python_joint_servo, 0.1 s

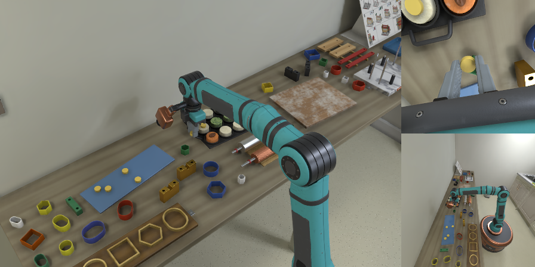R joints 27 11 93 0 77 -89, 686 -316 88, 0 1 -100, -88 47 0, 22. Camera 79 742 1181, 35 -65 -67, -88 -48 0
arm.servo_j([0.470, 0.184, 1.618, 0.007, 1.337, -1.551])
arm.gripper.move(0.022)

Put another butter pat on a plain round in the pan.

arm.servo_j([0.572, 0.180, 1.622, 0.000, 1.336, -1.651])
arm.gripper.move(0.021)
